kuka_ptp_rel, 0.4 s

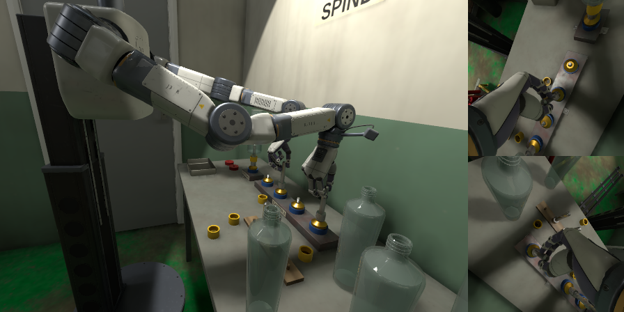R joints 57 8 -27 47 24 -110 168, 672 -220 888, 39 18 -90, -82 -38 -43, 14, tips 15 32 124, 24 60 126, 5 61 126, -10 43 56, -22 41 51. L joints 74 -1 -87 43 82 -91 -157, 631 7 884, 40 -16 -90, 84 -32 43, 14, tips 14 -34 124, 24 -60 125, 7 -66 125, -10 -43 56, -22 -42 51. Torso joints 749. Base. Camera 304 -748 1166, 15 94 -30, 99 -15 4

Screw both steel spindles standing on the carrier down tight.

R: PTP_REL {A1 -0.28, A2 5.04, A3 -8.66, A4 5.27, A5 3.34, A6 4.54, A7 -39.06}
R: GRIP(21.5)
R: SET_thumb({thumb_x 0.3, thumb_y -3.3, thumb_z 0.0})
R: SET_index({index_x -0.6, index_y 4.8, index_z 0.1})
R: SET_middle({middle_x -0.2, middle_y 3.3, middle_z 0.0})
R: SET_ring({ring_x 0.1, ring_y -0.6, ring_z 1.1})
L: PTP_REL {A1 -1.04, A2 -1.06, A3 3.91, A4 -3.78, A5 1.66, A6 4.62, A7 38.90}
L: GRIP(18.5)
L: SET_thumb({thumb_x -0.2, thumb_y 2.3, thumb_z 0.0})
L: SET_index({index_x 0.2, index_y -1.3, index_z 0.0})
L: SET_middle({middle_x 0.1, middle_y -1.4, middle_z 0.0})
